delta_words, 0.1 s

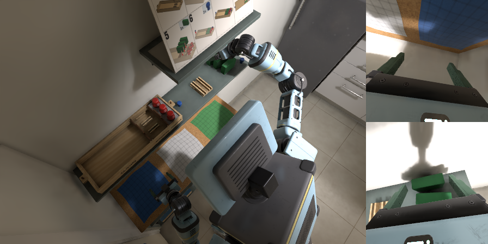R 146 834 821, -50 71 50, 71 0 70, 106. L -169 1122 196, -58 57 58, -70 1 -71, 110. Base. Camera 1978, -4 90 44, 100 4 0

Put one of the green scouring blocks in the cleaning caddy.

R left 7 down 9 away 6 tipaway 0 L right 0 B500500500
